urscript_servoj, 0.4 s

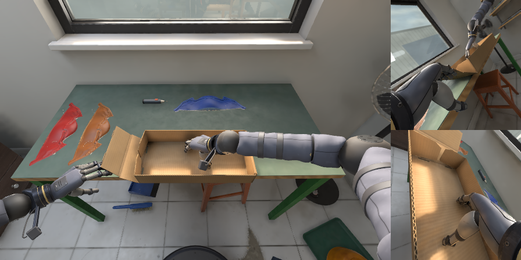R joints 64 31 -97 97 42 -39 35, 501 -9 795, 2 2 -100, 65 76 3, 96, tips 16 -12 122, 21 106 124, 4 108 125, -13 107 122, -28 104 102. L joints 7 81 -59 94 21 47 30, 389 332 822, 39 -52 -76, -46 61 -65, 77, tips 15 0 124, 21 -93 125, 4 -92 126, -13 -95 121, -28 -95 107. Torso joints 713. Base. Head 0 50. Camera 125 1 1421, 64 0 -77, 0 -100 0
servoj([1.1142, 0.5387, -1.6939, 1.7004, 0.7341, -0.6855, 0.6105]) # right
rq_move(0) # right
set_thumb([0.016, -0.012, 0.122]) # right
set_index([0.021, 0.106, 0.124]) # right
set_middle([0.004, 0.108, 0.125]) # right
set_ring([-0.013, 0.107, 0.122]) # right
set_little([-0.028, 0.104, 0.102]) # right
servoj([0.1173, 1.4079, -1.0284, 1.6355, 0.3718, 0.8155, 0.5235]) # left
rq_move(50) # left
set_thumb([0.015, 0.000, 0.124]) # left
set_index([0.021, -0.093, 0.125]) # left
set_middle([0.004, -0.092, 0.126]) # left
set_ring([-0.013, -0.095, 0.121]) # left
set_little([-0.028, -0.095, 0.107]) # left
set_torso([0.713])
set_base([0.000, 0.000, 0.0000])
set_head([-0.0024, 0.8739])

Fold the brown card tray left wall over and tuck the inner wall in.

servoj([1.1056, 0.5331, -1.7100, 1.6784, 0.7513, -0.6814, 0.5973]) # right
rq_move(28) # right
set_thumb([0.017, -0.008, 0.123]) # right
set_index([0.021, 0.107, 0.124]) # right
set_middle([0.005, 0.090, 0.127]) # right
set_ring([-0.013, 0.106, 0.121]) # right
set_little([-0.028, 0.105, 0.102]) # right
servoj([0.1887, 1.5348, -0.9506, 2.0068, 0.4929, 0.2980, 0.5565]) # left
rq_move(48) # left
set_middle([0.004, -0.094, 0.125]) # left
set_ring([-0.014, -0.095, 0.121]) # left
set_little([-0.028, -0.096, 0.107]) # left
set_base([0.000, 0.000, -0.0001])
